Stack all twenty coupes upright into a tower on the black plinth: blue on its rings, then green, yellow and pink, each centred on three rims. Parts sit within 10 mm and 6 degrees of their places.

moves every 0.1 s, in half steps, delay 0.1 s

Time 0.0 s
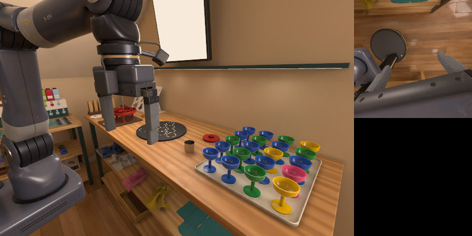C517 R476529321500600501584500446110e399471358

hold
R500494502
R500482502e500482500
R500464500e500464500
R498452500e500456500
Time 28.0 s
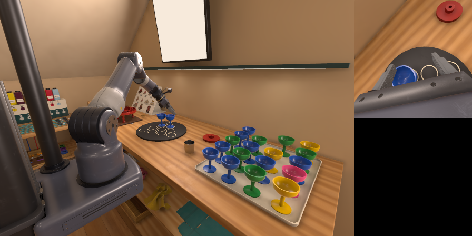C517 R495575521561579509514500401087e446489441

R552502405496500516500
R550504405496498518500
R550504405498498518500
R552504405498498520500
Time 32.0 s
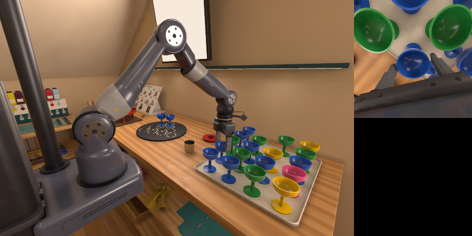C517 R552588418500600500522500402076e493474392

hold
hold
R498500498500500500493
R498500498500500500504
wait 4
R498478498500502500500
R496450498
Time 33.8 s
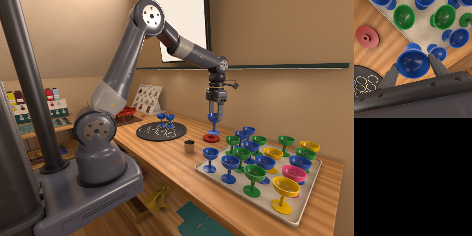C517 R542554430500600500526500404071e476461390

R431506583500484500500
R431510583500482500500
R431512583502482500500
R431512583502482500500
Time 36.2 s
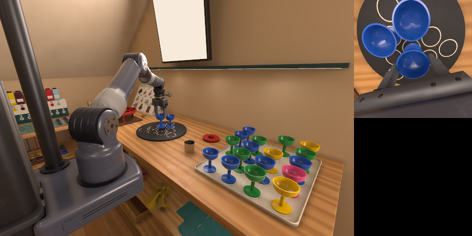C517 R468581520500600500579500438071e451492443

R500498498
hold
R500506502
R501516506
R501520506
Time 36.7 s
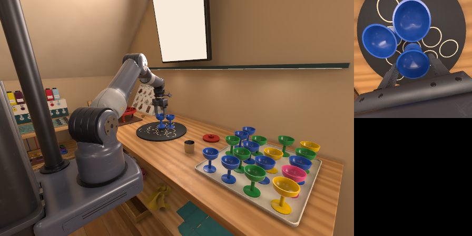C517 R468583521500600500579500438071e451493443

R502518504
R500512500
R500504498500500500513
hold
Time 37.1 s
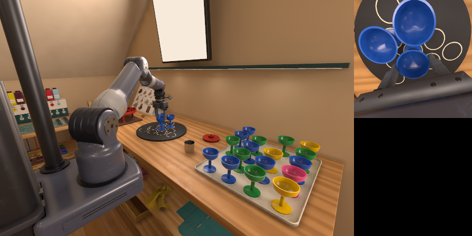C517 R469586522500600500579500438072e451496445

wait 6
R500498496
hold
R500498496
hold
hold
R502476496502498500500
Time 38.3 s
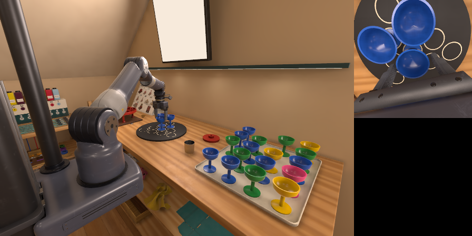C517 R469587522500600500579500438084e451496445

R509454489
R531448467502496500500
R558456446500496500503
R573468431500494500500
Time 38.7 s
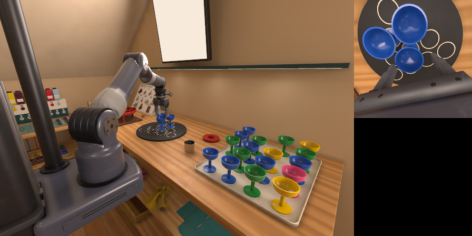C517 R472579519500600501580500440084e453491441

R576482427500494500500
R576494425500492500500
R578498425498492500500
R580500426498492500500
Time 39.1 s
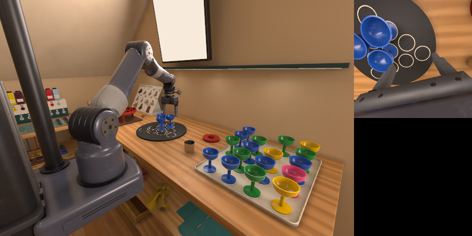C517 R488575504500600501583501444087e460481431

R578502427500492500500
R578502425500490500500
R578502425500490500500
R578502425500490500500
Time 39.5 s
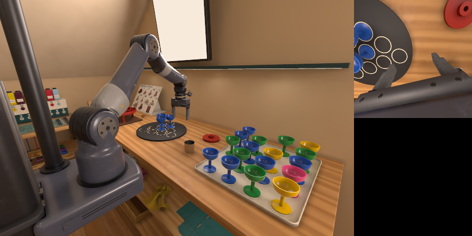C517 R506576488500600501586501450087e468477423

R578502425498490500500
R578502427498490500500
R580502428500490498500
R580502426500490498500
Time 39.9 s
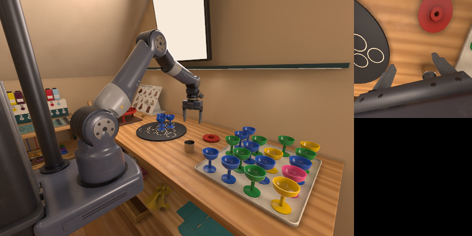C517 R523577473499600500590501456087e476475416

R578500425500490500500
R578502425500490500500
R578502425500490500500
R576502427498490500500
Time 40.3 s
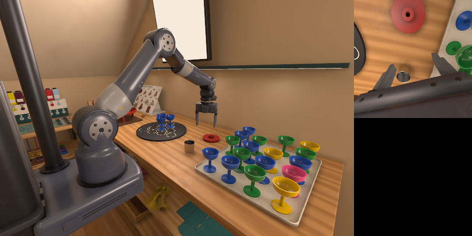C517 R541577457499600501593501464087e485476409

R576502427498490498500
R578502427500490498500
R578502427500492500500
R578502427500492500500
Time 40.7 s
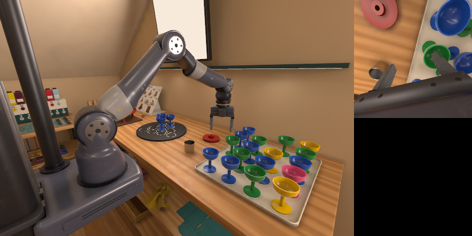C517 R558578441500600501596501471087e494480402

R576504427500492500500
R576502427500494498500
R571502433500496498500
R560500444498496500500
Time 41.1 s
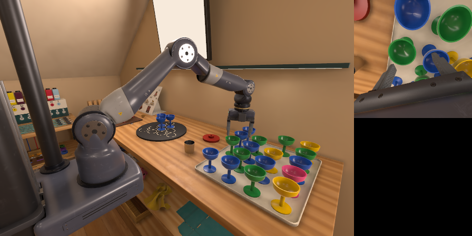C517 R575579426499600501597501477087e503487395

R540500460
R520500478
R505500492500500498500
R498498500
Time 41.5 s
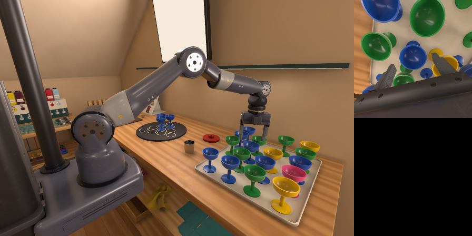C517 R585580416499600500598501478087e509493391

hold
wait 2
R498498500
R498498502
hold
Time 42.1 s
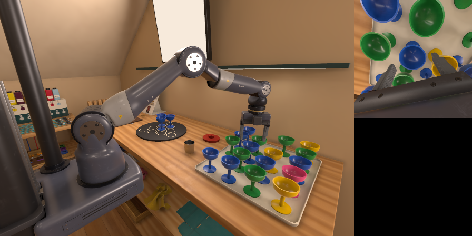C517 R585580417500600500598500478087e509493391

hold
hold
R496514498
R494532497
R496538498
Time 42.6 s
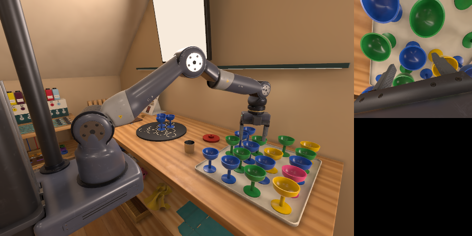C517 R585581417500600500598500478087e509493391

R498534498500500500497
R498522498
R498510498
hold
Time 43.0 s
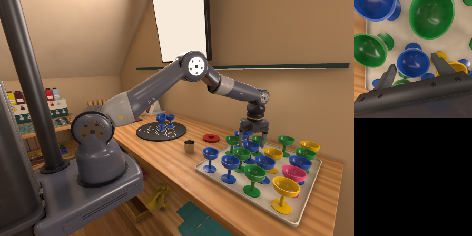C517 R584588417499600500598501478084e510496392

hold
R498498500500500498481
hold
R498498500500500500500
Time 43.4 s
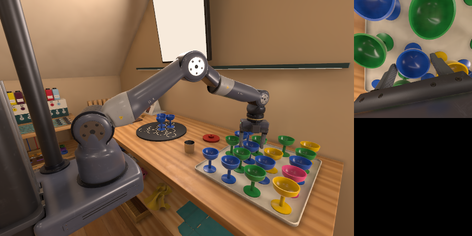C517 R584589417500600500598500478075e510496392

hold
hold
R498498500500500500493
R498498500500500500504
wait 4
R500476498
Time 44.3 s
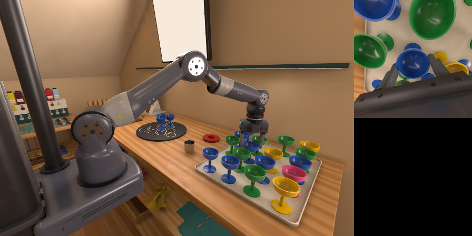C517 R584589417500600500598500478070e510496392

R500450498
R498420498
R496402500
R487396509
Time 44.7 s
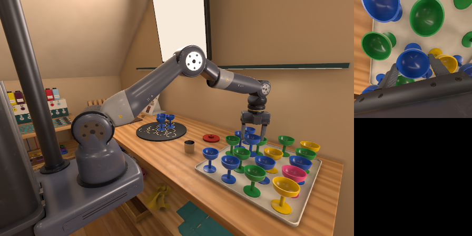C517 R585576417500600500598500478070e508492391

R476400520
R458416538500496500500
R442436554500492500500
R429464565500490500500
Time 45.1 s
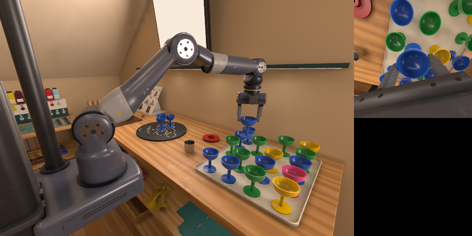C517 R578556423500600500598500481070e502483392

R424486571500490500500
R422500573500488500500
R422504575500486500500
R422506575500484500500
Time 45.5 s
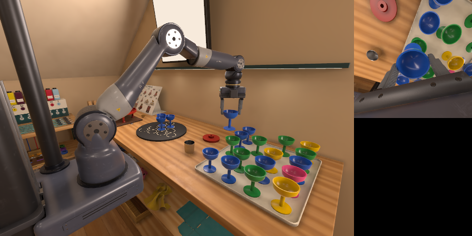C517 R562554439500600500599499489070e491475397

R422508573502484500500
R422506573502484500500
R422506573500484502500
R422506575500482502500
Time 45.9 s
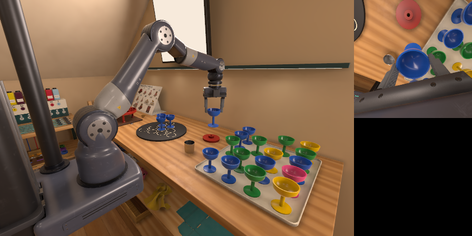C517 R545556455501600500600499501070e483471403

R424506573502482500500
R424506573502484500500
R422506573500484500500
R422508573500484500500
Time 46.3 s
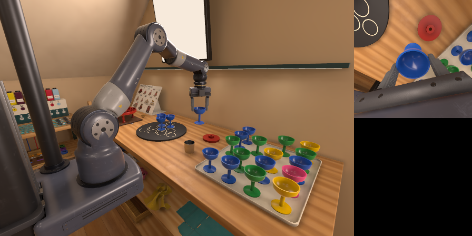C517 R528558472500600500599500514070e476471411

R424508573502484500500
R424506573502484500500
R422506573500484500500
R422508571500486500500
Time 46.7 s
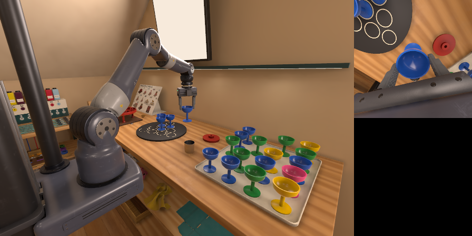C517 R512560489501600500597499526070e469473419

R424512571500488502500
R429520569502490502500
R431536565502490500500
R442558554502492500500
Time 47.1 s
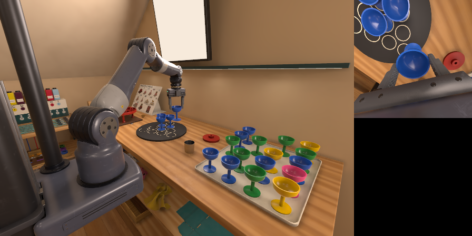C517 R495564505500600500594500535070e463479429

R458574540502496500500
R476570522502498500500
R491552507
R498526498
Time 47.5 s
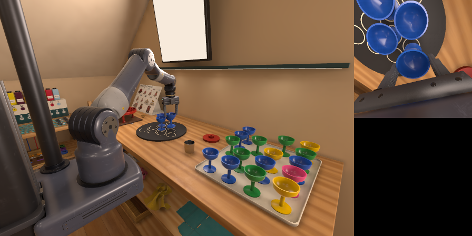C517 R487579512500600500593500538070e460488437

R500508498500500500500
R500498498
hold
hold
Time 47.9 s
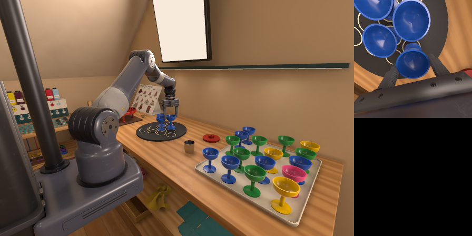C517 R487581513500600500593500538070e460490438

hold
R501496494
R503496494
hold
R500498496
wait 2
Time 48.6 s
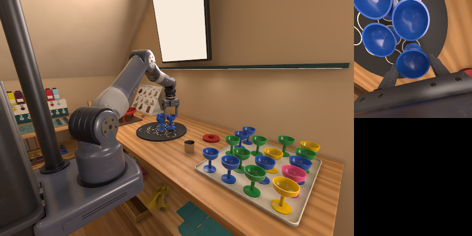C517 R487581512500600500593500538070e460490438

R496508500
R492518503
R492522503
R496518502
